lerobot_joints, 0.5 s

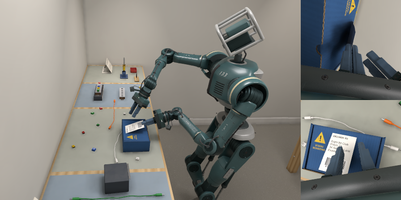R joints 94 26 -110 92 66 -50 -126, 580 -57 164, 49 21 -85, 41 -91 1, 30. L joints 24 7 -63 97 -41 -72 -18, 515 -17 118, 95 1 -31, 31 1 95, 0. Torso joints 445. Base. Camera 676 1174 906, -14 -88 -46, -99 13 6
{"right_j1.pos": 93.7, "right_j2.pos": 26.4, "right_j3.pos": -109.7, "right_j4.pos": 91.6, "right_j5.pos": 65.8, "right_j6.pos": -49.5, "right_j7.pos": -126.3, "right_grip.pos": 27, "left_j1.pos": 24.5, "left_j2.pos": 6.7, "left_j3.pos": -63.0, "left_j4.pos": 96.7, "left_j5.pos": -41.1, "left_j6.pos": -71.9, "left_j7.pos": -18.5, "left_grip.pos": 0, "t1.pos": 445.3, "forward.pos": 0.0, "left.pos": 0.0, "turn_left.pos": 0.0}

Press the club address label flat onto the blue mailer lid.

{"right_j1.pos": 86.0, "right_j2.pos": 16.0, "right_j3.pos": -112.0, "right_j4.pos": 75.2, "right_j5.pos": 68.3, "right_j6.pos": -41.9, "right_j7.pos": -134.6, "right_grip.pos": 27, "left_j1.pos": 23.1, "left_j2.pos": 6.9, "left_j3.pos": -63.9, "left_j4.pos": 94.8, "left_j5.pos": -43.0, "left_j6.pos": -70.5, "left_j7.pos": -15.7, "left_grip.pos": 0, "t1.pos": 445.6, "forward.pos": -0.1, "left.pos": 0.0, "turn_left.pos": 0.0}
